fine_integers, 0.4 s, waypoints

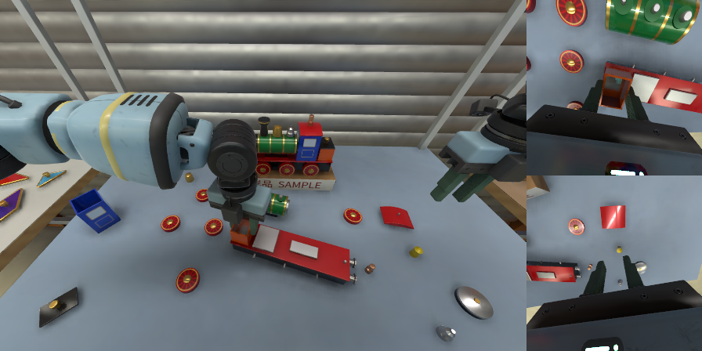R 470 -340 180, 1 0 -100, 0 -100 0, 32. L 451 57 76, 1 0 -100, -28 -96 0, 39. Base. Camera 221 4 448, 73 3 -68, 4 -100 0
46994,-34035,17992,-31398,-24,-117,3189,45066,5713,7620,-31104,4382,-82,3858,0,0,0

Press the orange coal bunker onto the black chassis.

47127,-34049,17925,-31397,-23,-92,3189,45131,5732,5621,-31185,4386,-99,2906,-1,-9,-1
